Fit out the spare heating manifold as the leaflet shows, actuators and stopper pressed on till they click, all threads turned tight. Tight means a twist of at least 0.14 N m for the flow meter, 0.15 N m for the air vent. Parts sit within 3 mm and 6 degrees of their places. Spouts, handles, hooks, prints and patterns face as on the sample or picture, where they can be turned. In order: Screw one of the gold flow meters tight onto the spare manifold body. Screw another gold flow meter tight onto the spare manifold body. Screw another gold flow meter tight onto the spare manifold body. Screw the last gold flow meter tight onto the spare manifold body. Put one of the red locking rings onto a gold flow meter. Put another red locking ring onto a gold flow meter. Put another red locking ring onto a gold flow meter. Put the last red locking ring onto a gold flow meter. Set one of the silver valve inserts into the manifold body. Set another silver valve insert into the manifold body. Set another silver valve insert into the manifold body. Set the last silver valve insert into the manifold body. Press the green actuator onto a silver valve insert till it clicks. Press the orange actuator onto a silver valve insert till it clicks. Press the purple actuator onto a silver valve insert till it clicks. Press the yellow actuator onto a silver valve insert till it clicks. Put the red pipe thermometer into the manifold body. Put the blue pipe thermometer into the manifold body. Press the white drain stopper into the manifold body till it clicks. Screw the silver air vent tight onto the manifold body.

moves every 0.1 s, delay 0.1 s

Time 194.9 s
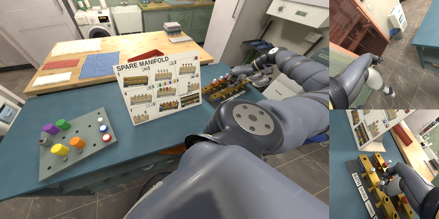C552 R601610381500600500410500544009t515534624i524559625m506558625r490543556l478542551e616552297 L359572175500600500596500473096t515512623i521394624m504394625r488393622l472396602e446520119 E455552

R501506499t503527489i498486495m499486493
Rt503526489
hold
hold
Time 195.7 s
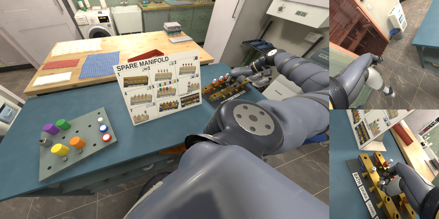C552 R601612381500600500410500545006t515536624i525559625m504556625r490543556l478542551e616553297 L359572175500600500596500473096t515512623i521394624m504394625r487393622l472396602e446520119 E455552

R500509500
Rt502519493i497489496m501490496
R500503500t501507498i499496499m500497499
R500499500t500499500i500501500m500501500
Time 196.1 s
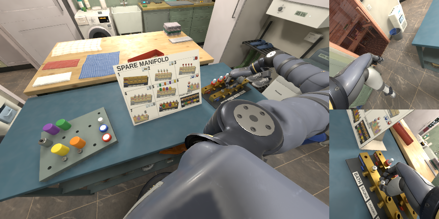C552 R602614382500600501411499545006t515536624i525558625m504556625r490543556l478542551e616554298 L359572175500600500596500473096t515512623i521394624m504394625r487393622l472396602e446520119 E455552

R500499500t500498500i500502500m499502500
R500498500t500498500i500503500m500503500
R500492500t500497500i500504500m500504500
R497486499t500494500i500507500m501508500r500499502l501498502
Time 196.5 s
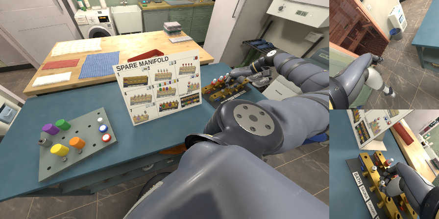C552 R601613381500600500410500544012t515533624i525561625m504558625r490543556l478542551e616553297 L359572175500600500596500473096t515512623i521394624m504394625r488393622l472396602e446520118 E455552

R487484493500497500500i499505500r500498506l500499503
R475484486500493500500m501505500r500500505l501498505
R464487480500490500500m501502500r500499503l500499503
R455489476500488500500r500500502
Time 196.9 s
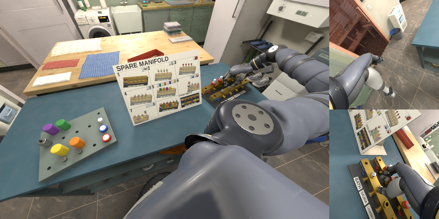C552 R596607378500600500408500540025t515527624i524567625m505566625r490541561l478540554e616551294 L359572175500600500596500473096t515512623i521394624m504394625r488393622l472396602e446520118 E455552

R451491474500487500500r500500502l500500502
R451493474500487500500r500500502
R451494475500486501500r500500502
R451494475500486501500r500500502l500500502
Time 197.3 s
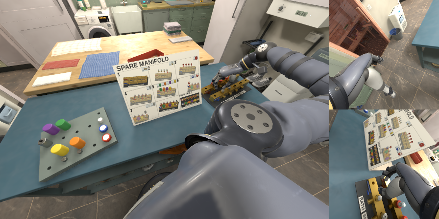C552 R578603369501600500403501525026t515527624i524567625m506567625r490541563l478539557e618549289 L359572175500600500596500473096t515512623i521394624m504394625r488393622l472396602e446520119 E455552

R450495474499486501500
R450496474499487500500r500499501l501500501
R450495474500486500500r500499501l501500501e497503514
R450495474500486501500e496502517
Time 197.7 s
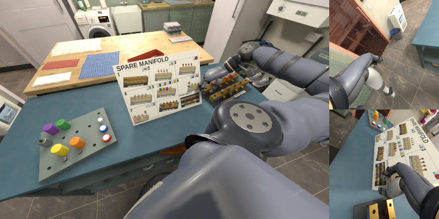C552 R557601358500600500400500504026t515527624i524567625m506567625r490541565l478539559e617548291 L359572175500600500596500473096t515512623i521394624m504394625r488393622l472396602e446520118 E455552

R451496475500486501500e493501524
R451497475499485501500
R450496475499484501500
R450497475500484500500
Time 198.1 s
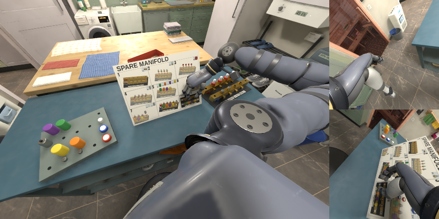C552 R535599346500600501402501483026t515527624i524567625m506567625r490540566l479539560e614549301 L359572175500600500596500473096t515512623i521394624m504394625r487393622l472396602e446520119 E455552

R453498478500483500500
R456499480500481501500
R458501481500482501500
R459501482500484500500
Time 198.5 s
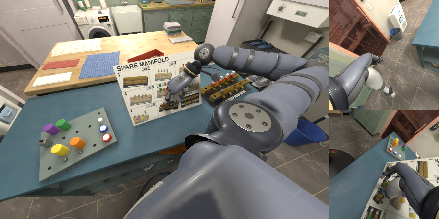C552 R514598336501600500409501458026t515527624i524567625m506567625r490540566l479539560e605549320 L359572175500600500596500473096t515512623i521394624m504394625r488393622l472396602e446520119 E455552

R458501482500489500500
R457501480499495501500
R455501478500497501500
R454502477500496500500
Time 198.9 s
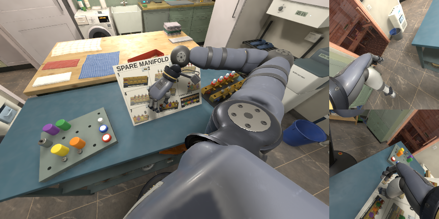C552 R496598328501600500420501441026t515527624i524567625m506567625r490540566l479539560e589551338 L359572175500600500596500473096t515512623i521394624m504394625r488393622l472396602e446520118 E455552

R452502476500494500500e445503533
R450502476500491501500
R449501476500489501500
R450502475500489501500
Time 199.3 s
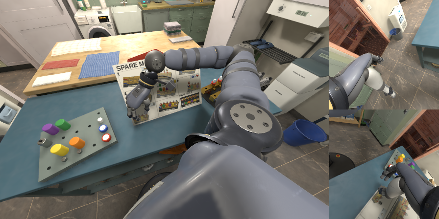C552 R473599316501600500426501433026t515527624i524567625m506567625r490540566l479539560e565553351 L359571175500600500596500473096t515512623i521394624m504394625r487393622l472396602e446520118 E455552

R450502475500489501500
R450502475500488501500e434503505
R450502475500488500500e433500499
R450502474500488500500e434501493
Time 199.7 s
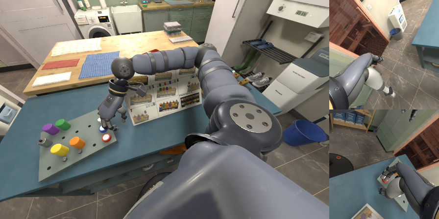C552 R451600306500600500439500421026t515527624i524567625m506567625r490540566l479539560e536555357 L359572175500600500596500473096t515512623i521394624m504394625r488393622l472396602e446520118 E455552

R450502474500488501500e438504488
R450503475500488501500e441506483
R451504475500488501500e442504478
R451503475500488501500
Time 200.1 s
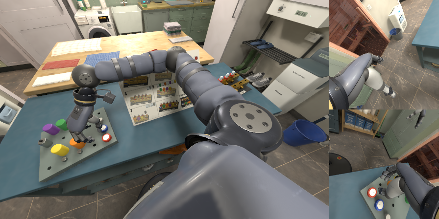C552 R429601295501600500454500411026t515527624i524567625m506567625r490540566l479539560e508556352 L359572175500600500596500473096t515512623i521394624m504394625r488393622l472396602e446520119 E455552

R453503476500489501500
R456504477500489501500
R461505480500491501500
R467506484500492501500
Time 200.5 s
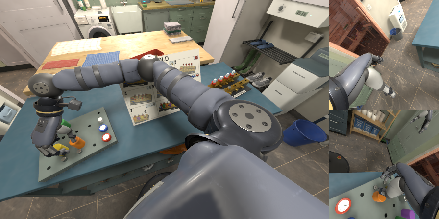C552 R408602284500600500470500404026t515527624i524567625m506567625r490540566l479539560e485558338 L359571175500600500596500473096t515512623i521394624m504394625r488393622l472396602e446520119 E455552

R475507488500494500500e474500473
R482508491500496500500
R490509495501498501500
R497509499
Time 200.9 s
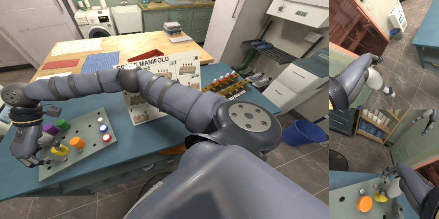C552 R397606278501600500480500402026t515527624i524567625m506567625r490540566l479539560e473559326 L359572175500600500596500473096t515512623i521394624m504394625r487393622l472396602e446520119 E455552

R500505501
hold
hold
hold
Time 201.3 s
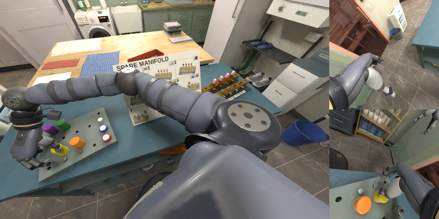C552 R396608278500600500480500402026t515527624i524567625m506567625r490540566l479539560e472561325 L359572175500600500596500473096t515512623i521394624m504394625r488393622l472396602e446520118 E455552

R500505500
R500511500500501500500
R500517500500502500500
R500520500500503500500
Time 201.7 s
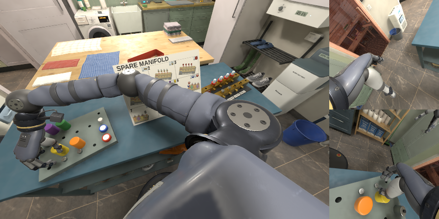C552 R396611278500600500479500402026t515527624i524567625m506567625r490540566l479539560e472562325 L359572175500600500596500473096t515512623i521394624m504394625r488393622l472396602e446520119 E455552

R500519500
R500516500t500503500i500495500m500496500
R500512500t500504500m500495500
R501508500i500494500m500495500
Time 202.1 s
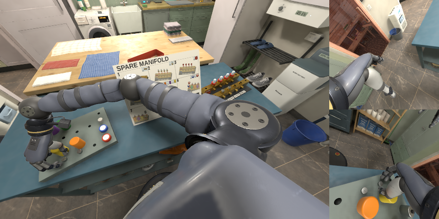C552 R396619278500600500477500403022t515528624i524565626m506565625r490540566l479539560e473567325 L359572175500600500596500473096t515512623i521394624m504394625r487393622l472396602e446520118 E455552

R500504500t500503500i500494500m500495500
R500502501t500503500i500494500m500495500
Rt500503500i500494500m500495500
Rt500499500i500499499m500495500
